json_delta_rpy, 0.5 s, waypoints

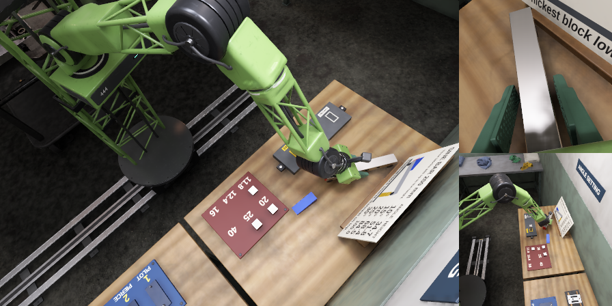R 1089 153 19, 51 49 -71, 70 -72 0, 44. Base. Camera 1021 -315 931, -34 30 -89, 84 53 -14

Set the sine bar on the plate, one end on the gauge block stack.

{"arm": {"position": {"x": 0.3, "y": 0.1, "z": 0.4}, "grip": 0.17}, "base": {"forward": 0.0, "left": -0.1, "turn_left": 0.0}}
